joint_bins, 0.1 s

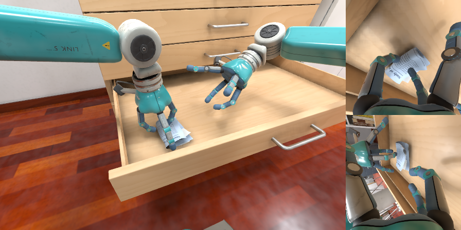R joints 35 58 -19 96 109 -73 140, 457 -249 373, -12 80 -59, -63 -52 -57, 114, tips 0 -102 102, 24 0 123, 0 25 123, -101 0 104. L joints 93 10 -80 76 -115 73 93, 457 -99 321, 1 -13 -99, 100 10 0, 126, tips 0 96 109, 18 0 124, 0 -83 118, -23 0 123. Torso joints 17. Camera 164 -29 606, 72 -27 -64, -34 -94 0

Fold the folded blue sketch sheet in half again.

128 128 128 128 128 128 128 231 128 128 128 128 128 128 128 128 128 128 128 128 130 129 129 130 129 130 129 255 128 128 128 128 128 128 128 128 128 128 128 128 128
